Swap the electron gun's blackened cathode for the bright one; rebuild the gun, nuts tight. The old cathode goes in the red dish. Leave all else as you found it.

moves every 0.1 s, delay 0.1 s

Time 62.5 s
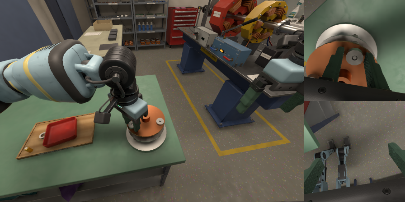C545 R572558301500600500600500505110e634532265 L482584306501600500436500577035e406538292

L500500500500534500500
L500500500500519500500
hold
hold
L500500500500500500465
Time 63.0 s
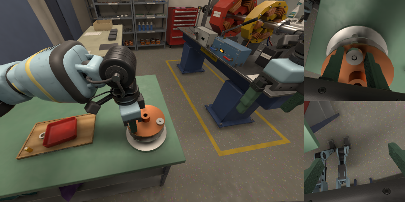C545 R572558301500600500600500505110e634532265 L482584305500600500464500593035e407539292

hold
hold
hold
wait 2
L500500500500477500500e501495500
L500500500500454501500
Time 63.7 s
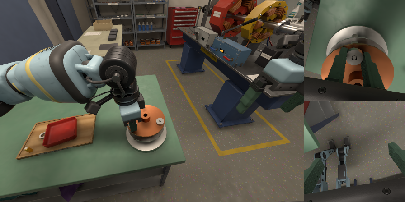C545 R572558301500600500600500505110e634532265 L482584305500600500464500593025e407539292

L500500500500445501500
L500500500500444501500
L500500500500443501500e499493499
L500500500499444501500
L500500500499444501500
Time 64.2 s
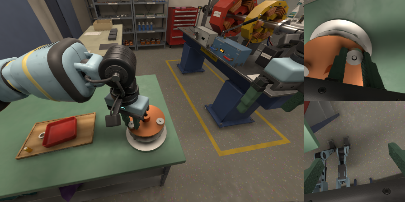C545 R572557301500600500600500505110e634531265 L482583305500600500401500514025e406535292

L500500500499444501500e499493499
L500500500500444501500
L500500500500444501500
L500500500499444501500
L500500500499444501500e500492499
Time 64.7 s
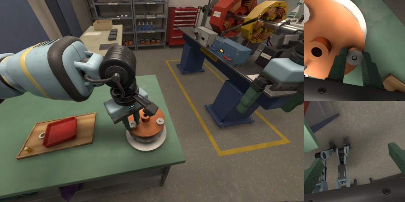C545 R572558301500600500600500505110e634532265 L482583306500600500430501429025e406533291

L500500500499444501500
L500500500499444501500
L500500500499444501500
L500500500499444500500e500490498
L500500500499444500500
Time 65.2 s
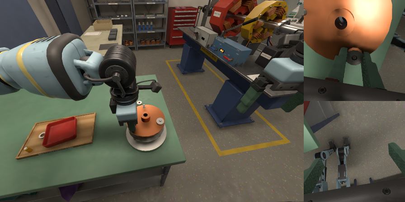C545 R572557301500600500600500505110e634532265 L482583305500600500536500407025e406528290

L500500500499444501500
L500500500499444501500
L500500500499444500500
L500500500499444500500
L500500500499444501500e502490498
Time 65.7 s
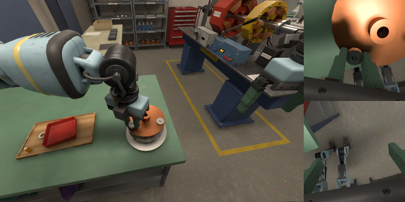C545 R572557301500600500600500505110e634531265 L482583305500600500599500484025e407525290

L500500500499444501500
L500500500500444501500
L500500500500444501500
L500500500499446501500e503487497
L500500500499455501500
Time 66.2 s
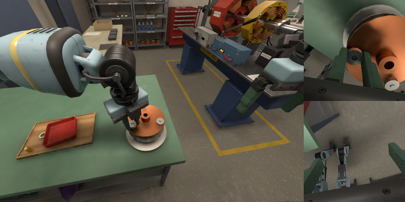C545 R572557301500600500600500505110e634532265 L482583305501600501571499570025e407521289

L500500500499466501510
L500500500499481500500
L500500500500493500500
hold
hold
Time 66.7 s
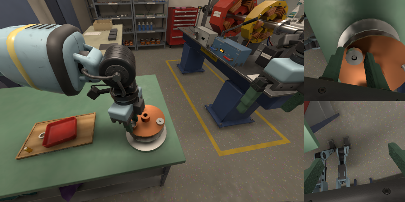C545 R572557301500600500600500505110e634532265 L482583305501600500526499596035e408517288

hold
L500500500500522500500
L500500500500544500500
L500500500500552500500
L500500500500553500500
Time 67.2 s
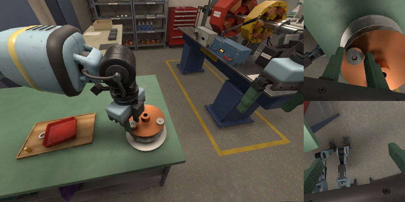C545 R572557301500600500600500505110e634531265 L482583305500600500563500578035e407520289

L500500500500554499500e499508502
L500500500500553499500
L500500500501553499500
L500501500501553500500
L500500500500553500500
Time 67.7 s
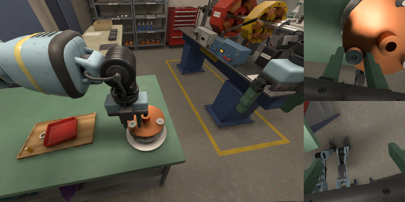C545 R572558301500600500600500505110e634532265 L482584306501600500600499500035e407525290

L500500500500553500500e499505501
L500500500500553499500
L500500500500553499500
L500500500501553499500
L500500500501553500500
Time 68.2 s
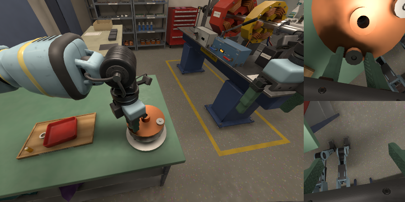C545 R572558301500600500600500505110e634532265 L482584306500600500554499416035e406529291

L500500500500553500500e500504501
L500500501500553500500
L500500500500553499500
L500500500500553499500
L500500500500553500500e500505501
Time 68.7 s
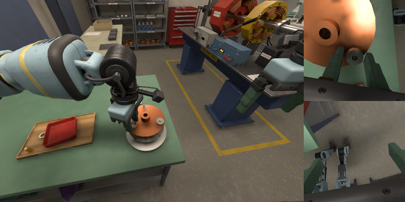C545 R572558301500600500600500505110e634532265 L482583305500600500460500408035e406532291

L500500500501553500500
L500500500500553499500
L500500500500552499500e499503500
L500500500500543500500
L500500500501532500500
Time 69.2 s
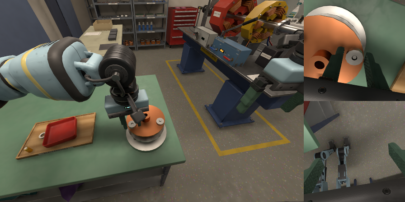C545 R572557301500600500600500505110e634532265 L482583305501600500402501482035e406535292

L500500500500518500500
hold
hold
L500501500500500500465
hold
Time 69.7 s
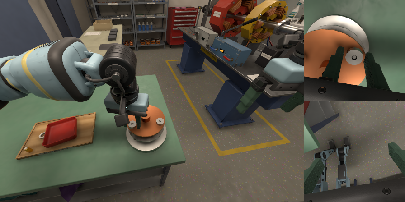C545 R572558301500600500600500505110e634532265 L482583305500600500401500513035e407536292

hold
L500500500
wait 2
L500500500500478500500
L500500500500456500500
L500500500500448501500
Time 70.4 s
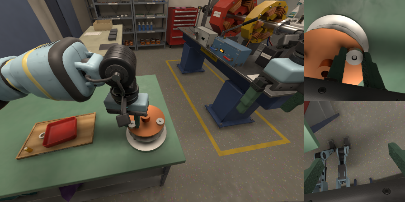C545 R572558301500600500600500505110e634532265 L482583305500600500400500501026e407536292

L500500500500448501500e500492499
L500500500500447500500
L500500500499447500500
L500500500499447501500
L500500500499447501500e500492499
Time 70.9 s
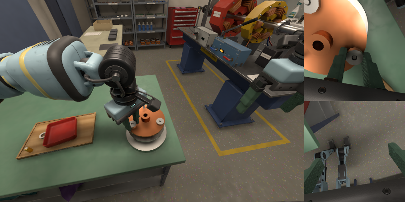C545 R572558301500600500600500505110e634532265 L482583306501600500443501418026e406533291

L500500500499447501500
L500500500499448501500
L500500500499448500500
L500500500500447500500e500490498
L500500500499447500500
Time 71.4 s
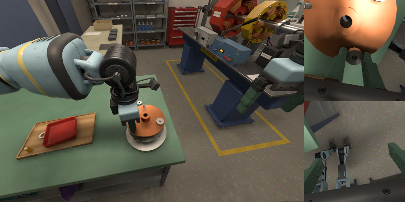C545 R572557301500600500600500505110e634532265 L482583305500600500537500407026e406529291

L500500500499447500500
L500500500499447501500
L500500500500447501500
L500500500500447501500
L500500500500447501500e502490498
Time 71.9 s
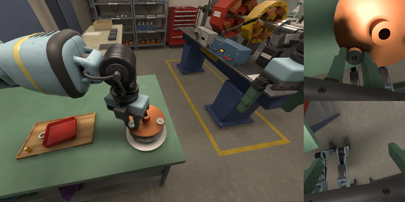C545 R572557301500600500600500505110e634531265 L482583305500600500598500479026e407525290

L500499500500448501500
L500499500500448500500
L500499500499447500500e500490497
L500498500499449500500
L500497500500457501500
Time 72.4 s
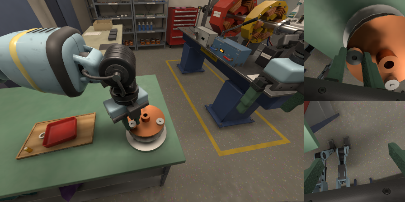C545 R572557301500600500600500505110e634532265 L482582305500600500565500576026e407519288

L500498500500468501500
L500499500500482500500
hold
hold
L500500500
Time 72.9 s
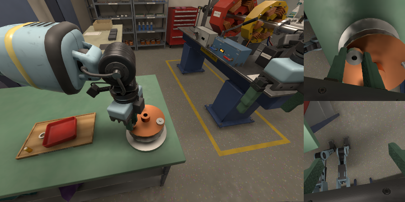C545 R572557301500600500600500505110e634532265 L482582305500600500530500595026e408517288

L500499500
L500492500
L499485500500502500500
L494484498500514500500
L487487496500528500500
L477493494500539500500e478503491
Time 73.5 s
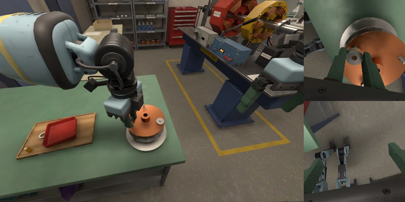C545 R572557301500600500600500505110e634532265 L481577305500600500538500592026e406516287

L470498491500547500500
L466501490500550500500
L466502490500551499500
L467506490500551499500
L469512491500552500500e473516484
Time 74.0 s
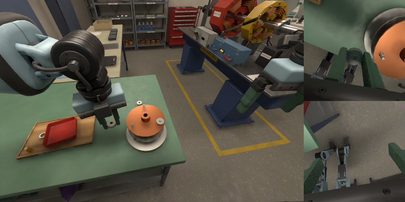C545 R572558301500600500600500505110e634532265 L466576300501600500595499533026e391521280

L475520492500552500500e478517487
L482527494501551500500e484519490
L490532496501551500500e490522496
L495534498500551500500e495522500
L499534500500550499500e498519501
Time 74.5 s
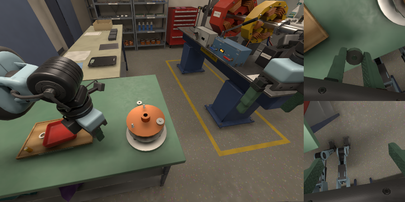C545 R572557301500600500600500505110e634532265 L454587296500600500581500441026e380532274

L500533500500547499500
L500528500500536500500
L500522500500524500500
L500519500501512500500
L500519499
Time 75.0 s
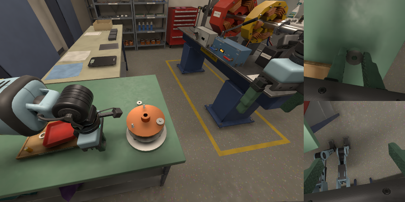C545 R572558301500600500600500505110e634532265 L453604296500600500521500402026e380541275

L501515499
L500509500500500500514
L500504501
hold
hold
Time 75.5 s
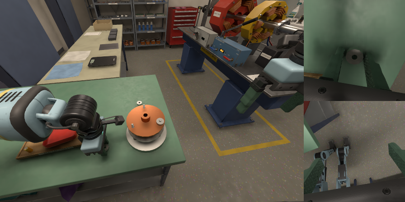C545 R572558301500600500600500505110e634532265 L453610296500600500517500401040e380545275

hold
hold
L500492500500507499500
L500483500500516499500
L500470500500529500500e500481499
L500459500500540500500e500475498
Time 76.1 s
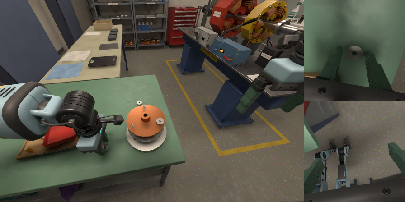C545 R572558301500600500600500505110e634532265 L454605296501600500501500400040e380543275

L501452501500547500500
L503452501500550500500
L514457504500551500500
L527464507500551500500e524483518
L539478510500550500500e537488526
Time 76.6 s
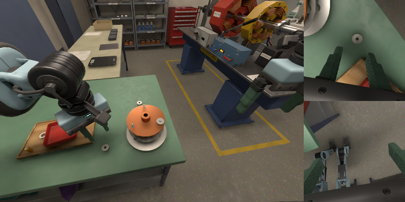C545 R572558301500600500600500505110e634532265 L460580298501600500417501444040e385530278

L546490511500550500500e544496529
L549498511500550500500e547501528
L549499511501551499500e547503524
L548501511501551499500e545505520
L549501511500550499500e547505517
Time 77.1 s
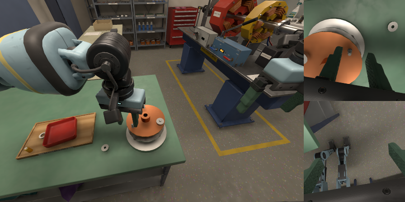C545 R572558301500600500600500505110e634532265 L483577304500600500403500525040e404529290

L548500511500549499500e549505514
L544500511501545499500e545505510
L533501508501534499500e534504506
L521499505501522499500e520499502
L509500502500511500500e510500501
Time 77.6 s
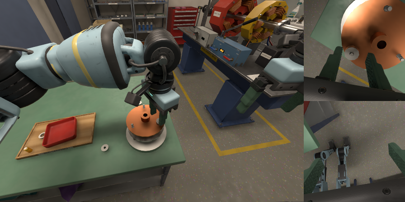C545 R572557301500600500600500505110e634531265 L504577309500600500448500586040e428531297

L503500501500504500500
hold
hold
L499507500501503500500
L499514500501507500500
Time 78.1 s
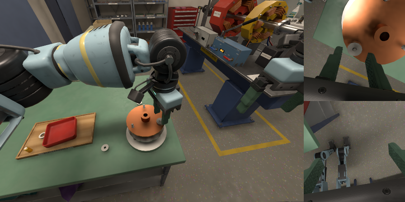C545 R572557301500600500600500505110e634532265 L506577310500600500455500589040e431531297

L500517500500509500500
L500516500500509500500
L500510500
L500503500500502500500
hold
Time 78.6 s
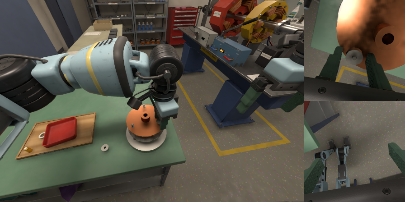C545 R572557301500600500600500505110e634532265 L506584310500600500467500594040e430536298

L500500500500500500460
hold
hold
hold
hold
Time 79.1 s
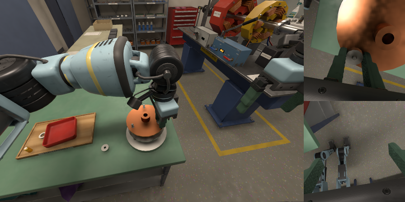C545 R572557301500600500600500505110e634532265 L506584310500600500467500594026e430536298

hold
L500500500500477500500
L500500500499454500500
L500500500499444500500
L500500500499444500500e499493499
L500500500499444500500
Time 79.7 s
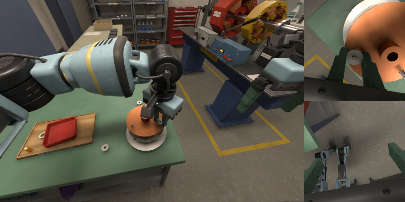C545 R572558301500600500600500505110e634532265 L506584310500600500411500546025e430534298

L500500500499444500500
L500500500499444500500
L500500500499444501500
L500500500499444501500
L500500500500444501500e501492499
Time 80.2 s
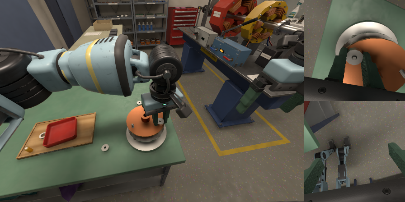C545 R572558301500600500600500505110e634532265 L506584310500600500415500447025e430532297

L500500500500444501500
L500500500500444501500
L500500500499444501500e501489498
L500500500499444501500
L500500500499444501500
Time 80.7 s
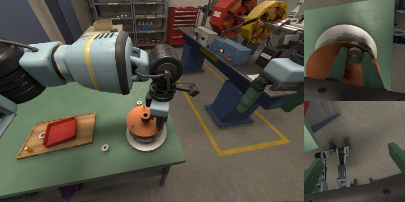C545 R572558301500600500600500505110e634532265 L506584310501600500492500400025e430528297

L500500500499444501500
L500500500499444501500
L500500500499444501500
L500500500499444500500
L500500500500444500500
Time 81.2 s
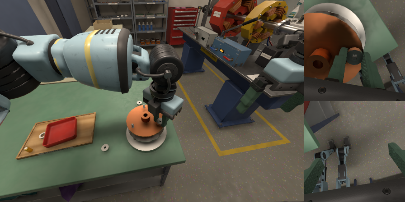C545 R572558301500600500600500505110e634532265 L506584310500600500582500443025e430524296

L500500500499444501500e502486496
L499500500499444501500
L499500500500444501500
L499500500500444501500
L499500500499444501500
